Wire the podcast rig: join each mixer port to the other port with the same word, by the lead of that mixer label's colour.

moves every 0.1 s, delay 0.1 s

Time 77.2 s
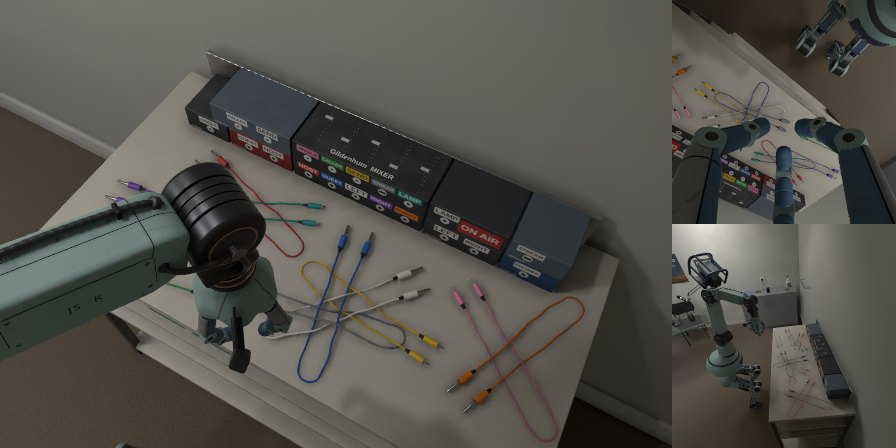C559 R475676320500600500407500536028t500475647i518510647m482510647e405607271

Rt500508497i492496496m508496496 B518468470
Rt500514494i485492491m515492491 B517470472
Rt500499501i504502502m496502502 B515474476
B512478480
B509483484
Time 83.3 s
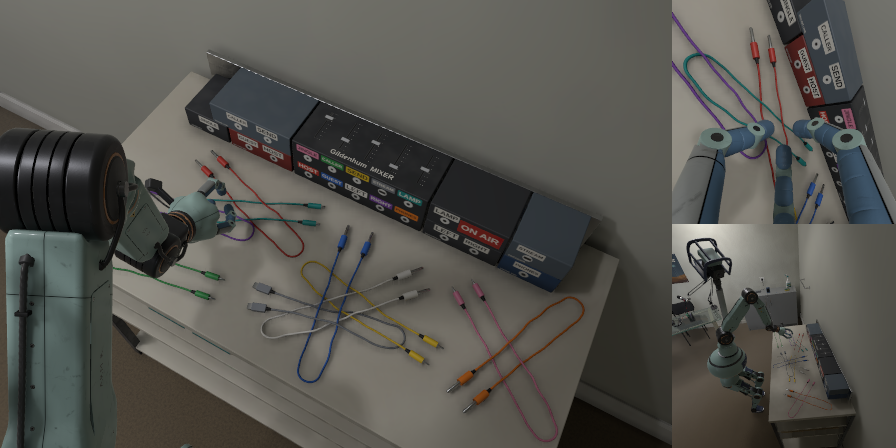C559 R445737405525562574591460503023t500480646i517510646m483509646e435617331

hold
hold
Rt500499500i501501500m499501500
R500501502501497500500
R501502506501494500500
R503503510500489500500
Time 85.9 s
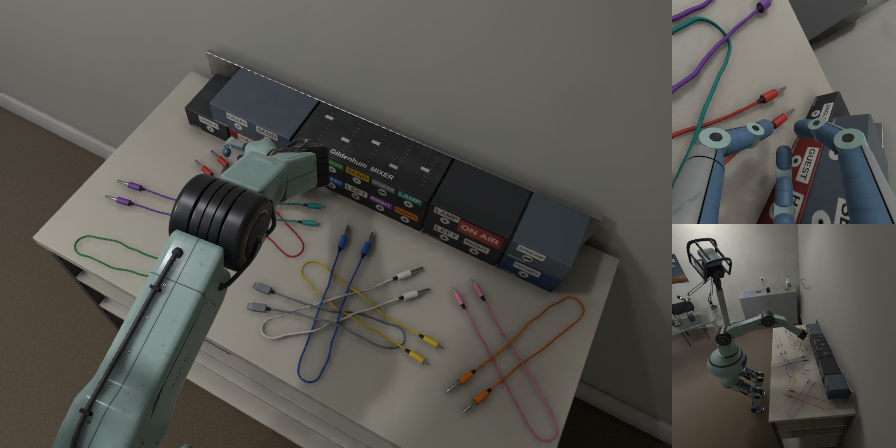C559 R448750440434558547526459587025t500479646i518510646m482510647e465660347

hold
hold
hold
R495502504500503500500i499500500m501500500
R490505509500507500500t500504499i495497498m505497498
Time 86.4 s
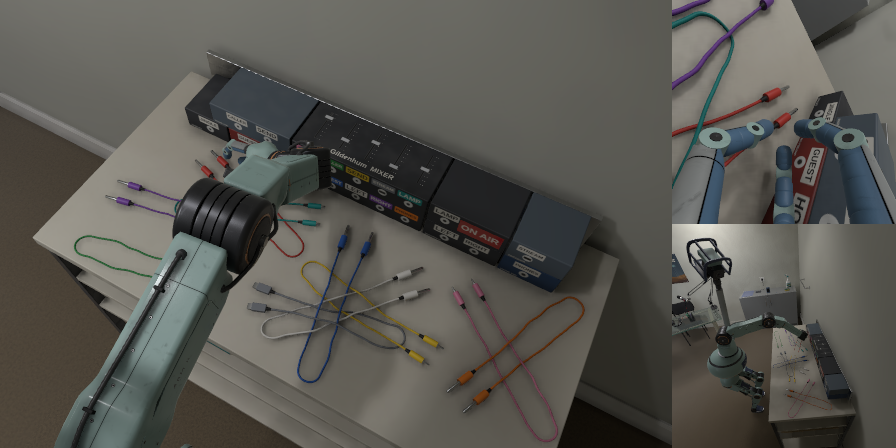C559 R448751440433557547527459587025t500479646i518510646m482510647e465662347

R485509515500511500500t500499500i500499500m500499500
R483512517500513500500t500503499i496498498m504498498
R486514513500510499500t500499501i502501501m498501501
R492515507500506499500
R497511504
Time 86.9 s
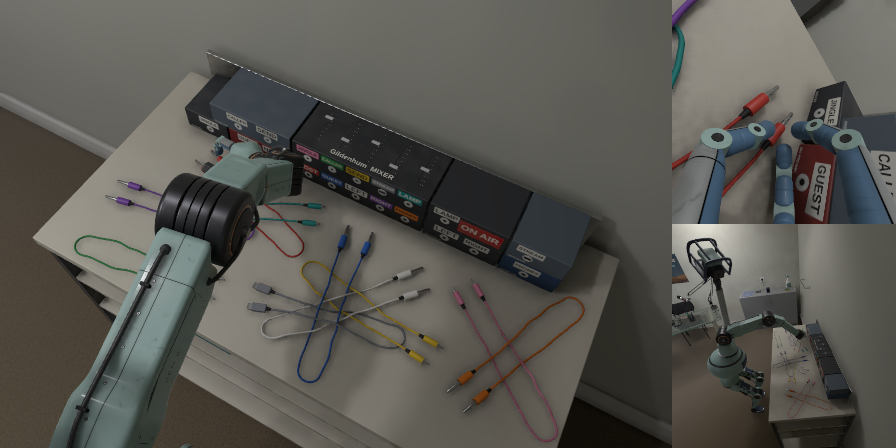C559 R441757447443558558541459581021t500480646i515509646m484509646e459662350

R499508502t500505500i497498501m503498501
R500506500i496498500m504498500
R500507500t500504501i495497500m504497500
Rt500498501i495497500m499499500
Rt500498500i499499499m500497499
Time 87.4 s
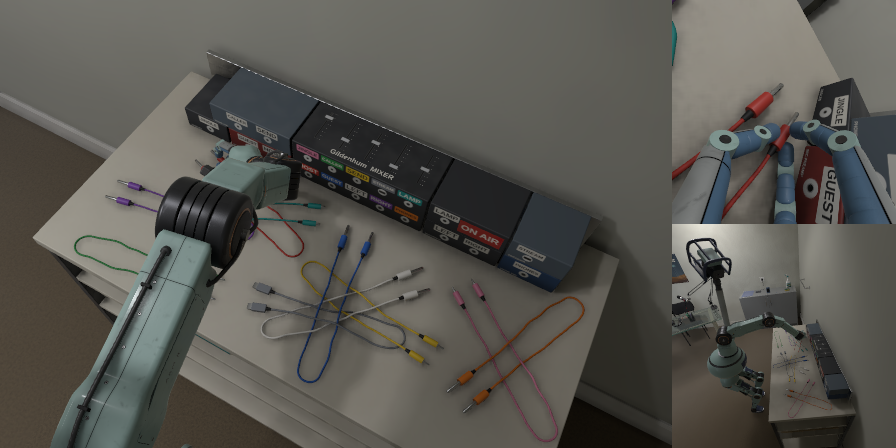C559 R440760448443557559542459581013t500487646i513507647m487510647e458665350

Rt500501499i496498497m504494497
Ri496498497m505494497
R500503500500500500500
R501500500
R501496499
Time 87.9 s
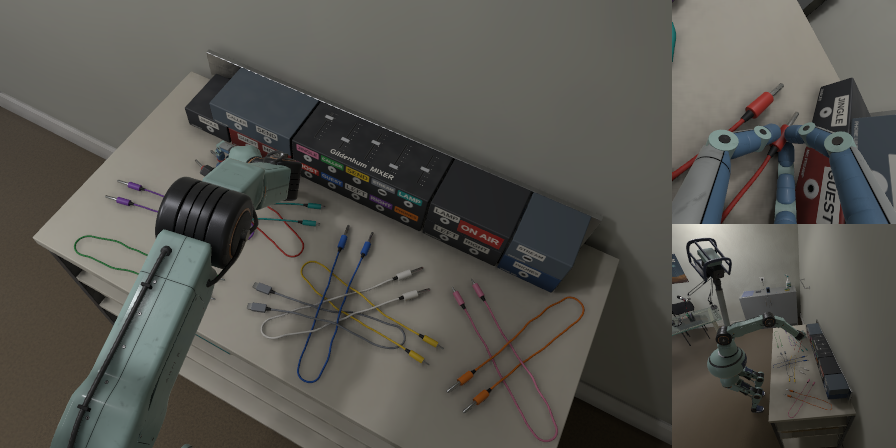C559 R440760448443557559543459581009t500487645i508505644m488510646e458665350

R501491498
R503486497i502501501m501496499
R504484496
R504486496
R503490497
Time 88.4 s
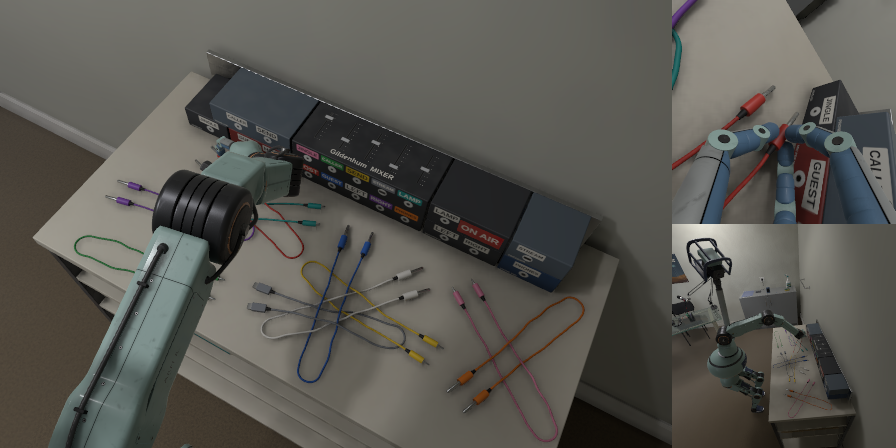C559 R441754447444557559542459580010t500486646i509505645m488509646e459660349

R502495498
hold
hold
hold
R502494497500503500500t500504498i499499499m502496498
R505487494500506500500t500505498i498499499m503495498
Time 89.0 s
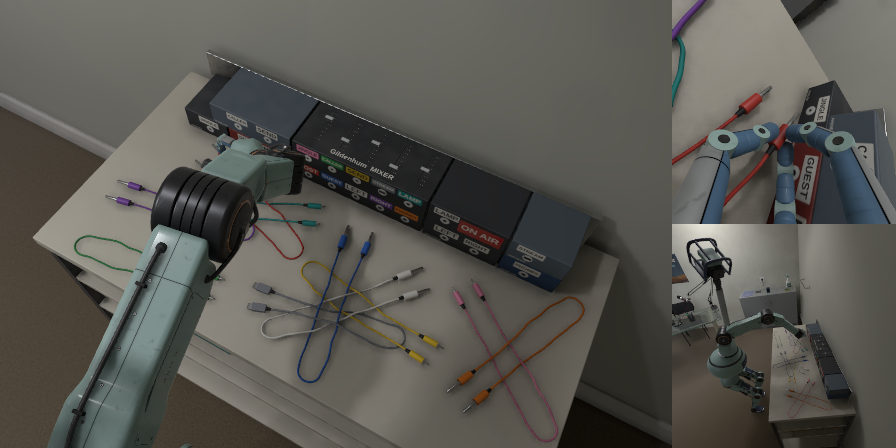C559 R442752446443557559542459581010t500486646i509505645m488509646e459657348

R509478489500510500500
R510473486500514500500
R509476485500517500500
R506485485499518500500
R505493487499518500500
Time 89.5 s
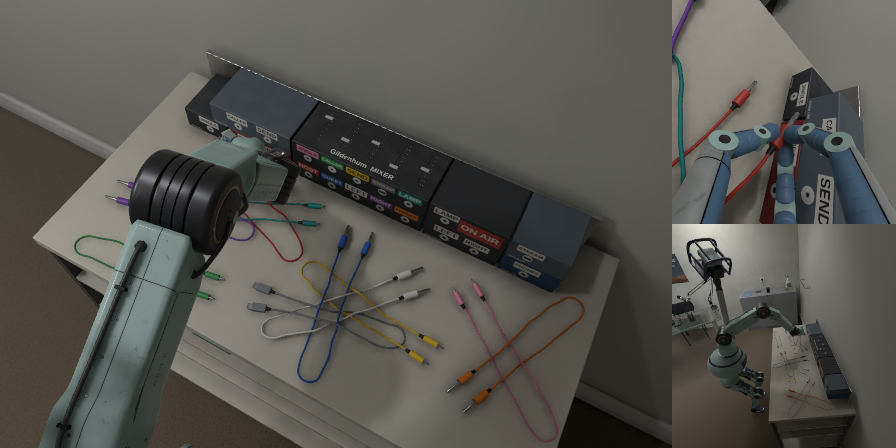C559 R447741440457557570559458569009t500486646i508505644m488509646e458640342

R504498488499518499500
R503500488500519499500
R502500488500519500500
R502500488499519500500
R503499489499519500500
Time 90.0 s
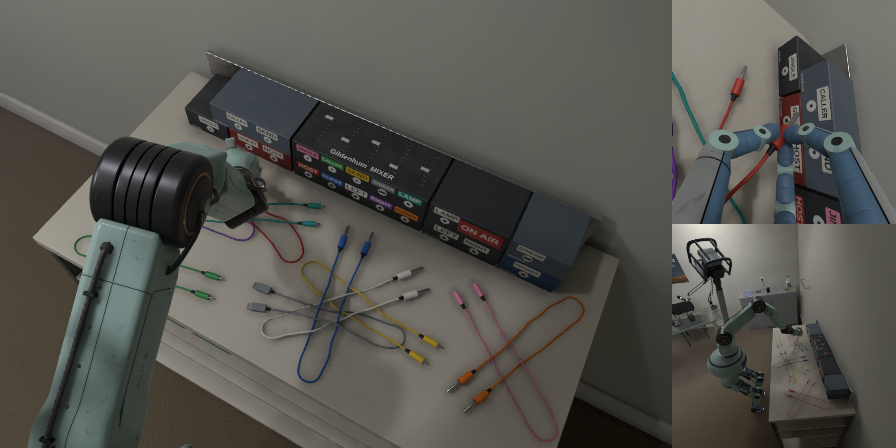C559 R450739433483558580579459546009t500486646i507505644m488509646e452630339

R503500488500519500500t500505498i499499499m504494498
R503500488500519500500t500504498m503494498
R504501489500519500500t500505497i498499499m505494497
R504503491500519500500t500505498i499500500m504494497
R505510497499519500500t500506498i498499500m505493497
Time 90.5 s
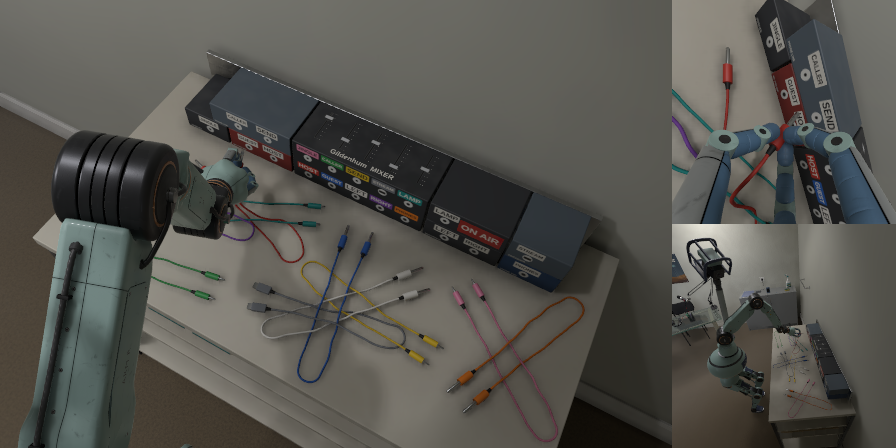C559 R452739427511558580590460516008t500487646i507504643m488509646e444626338

R507519504499519500500t500504498i501500500m504494497
R509528512500517499500t500505497i499499499m505493496
R511532517500514499500t500506497i498499499m507492496
R512527518500509500500t500508496i496498498m508492495
R510519517500505500500t500509496i496498498m509491495
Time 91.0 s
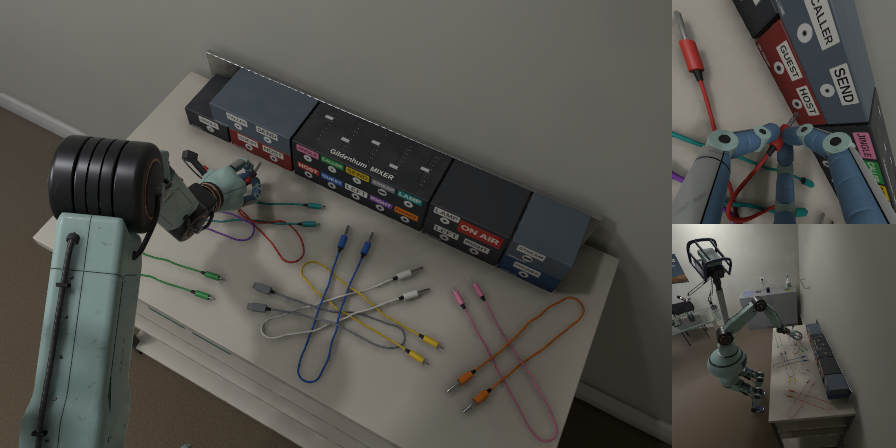C559 R457751430536559572590459488007t500487645i505503643m488509646e437637345

R507510512t500510496i495497497m510490494
R504504507t500508496i498498498m508492495
R502501503t500507497i500499500m507492496
Rt500506497i501500500m506493496
Rm506492496
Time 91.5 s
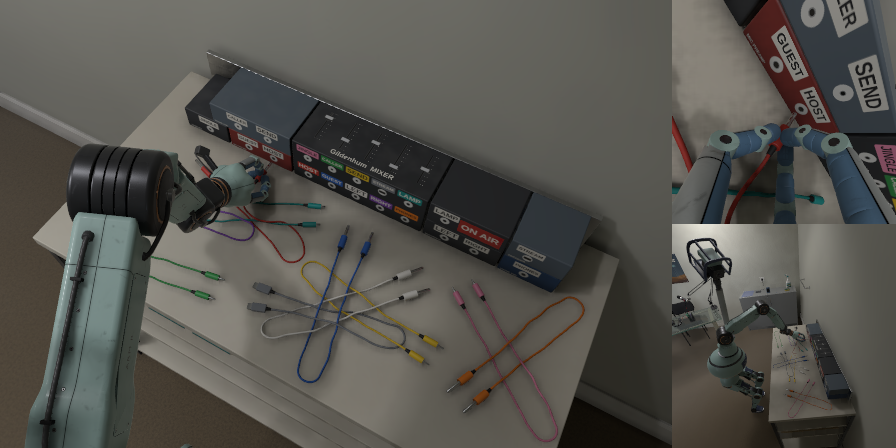C559 R460756436539559571590459484005t500487646i504502642m488509646e438645349

hold
hold
R501498501
R502497503t500504498i502502502m503494498
R503498505
